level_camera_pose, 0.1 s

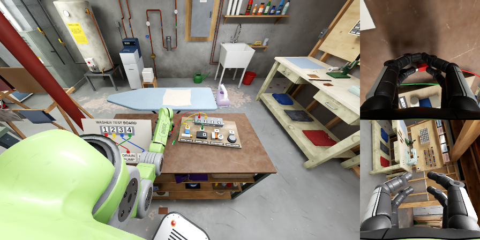R 733 207 141, 80 11 59, 21 -97 -11, 30, tips 18 -23 147, 18 23 147, -18 23 147, -18 -23 147. L -88 748 592, 0 98 22, 22 -21 95, 0, tips 19 7 142, 18 -3 141, -18 -17 145, -18 22 147. Base. Head 29 46. Camera 774, 0 72 69, 100 0 0
R683552285580511559521403489030t500500500i500500500m500500500r500500500 L478687398500598522522479595000t500500500i500500500m500500500r500500500 B500500500 E500500

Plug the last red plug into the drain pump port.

Rt500500499m500499500 L478688398499598522522479595002t500512502i500486503m500503498r500493496
